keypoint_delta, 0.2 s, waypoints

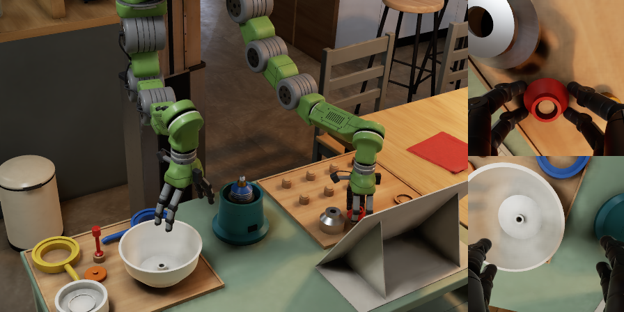R -102 961 1291, 0 100 0, 66 0 75, 126, tips 18 -74 147, 18 74 147, -18 74 147, -18 -74 147. L 374 1117 1497, 0 100 0, -1 0 100, 47, tips 18 33 147, 18 -31 147, -18 -30 147, -18 31 147. Base. Camera 1144, 1 53 85, 100 -2 0

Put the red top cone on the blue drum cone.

R501500500498499500499500499r500500500 L499483500499500483498501518t500493499i500508498m500507498r500492498 B500501500
